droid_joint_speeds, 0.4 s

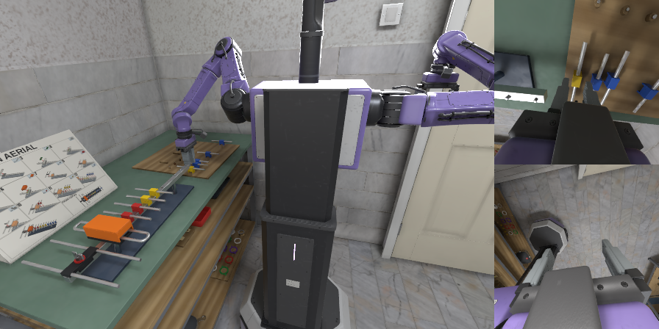R joints 80 104 126 123 -16 -144 79, 322 -442 1066, 0 0 -100, 0 -100 0, 94. L joints 131 14 -72 137 91 -51 -38, 125 518 845, 0 -1 -100, 100 -4 0, 30. Torso joints 706. Base. Camera -732 -41 1315, 85 28 -45, 28 -96 -5

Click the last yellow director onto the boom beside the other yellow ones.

[0.00, 0.00, 0.00, 0.00, 0.00, 0.00, 0.00, 0.00, -0.02, 0.10, 0.11, -0.01, 0.14, 0.14, -0.20, 0.68, 0.000, 0.000, 0.000, 0.000]
